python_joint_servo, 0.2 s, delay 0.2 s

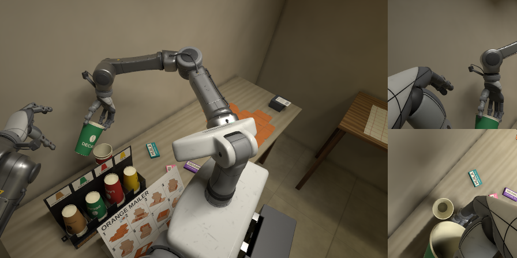R joints 100 60 -99 80 -64 71 -48, 678 -157 439, 12 71 -69, -6 -69 -72, 80, tips 11 5 134, 25 103 138, 7 101 136, -11 100 132. L joints 60 53 -29 124 72 -54 47, 615 47 606, 8 -62 -78, -73 50 -47, 104, tips 9 10 133, 26 -112 135, 7 -112 135, -11 -43 71. Torso joints 883. Base. Camera 17 325 1164, 28 -67 -69, -87 -48 12
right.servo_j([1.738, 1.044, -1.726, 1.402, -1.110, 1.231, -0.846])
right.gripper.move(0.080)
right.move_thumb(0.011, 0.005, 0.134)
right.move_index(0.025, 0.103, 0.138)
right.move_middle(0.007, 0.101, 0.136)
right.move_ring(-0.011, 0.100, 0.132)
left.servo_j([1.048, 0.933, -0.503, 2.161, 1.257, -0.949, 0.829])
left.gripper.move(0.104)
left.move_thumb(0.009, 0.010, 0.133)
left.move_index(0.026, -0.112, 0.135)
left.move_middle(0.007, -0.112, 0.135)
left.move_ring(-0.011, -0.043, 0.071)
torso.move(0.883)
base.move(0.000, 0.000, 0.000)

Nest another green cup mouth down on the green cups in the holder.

right.servo_j([1.418, 1.205, -1.488, 1.570, -0.838, 0.913, -1.033])
right.gripper.move(0.065)
right.move_thumb(0.010, 0.009, 0.134)
right.move_index(0.026, 0.105, 0.137)
right.move_ring(-0.011, 0.101, 0.132)
left.servo_j([1.047, 0.932, -0.504, 2.161, 1.256, -0.948, 0.828])
left.move_middle(0.007, -0.113, 0.135)
left.move_ring(-0.011, -0.043, 0.072)
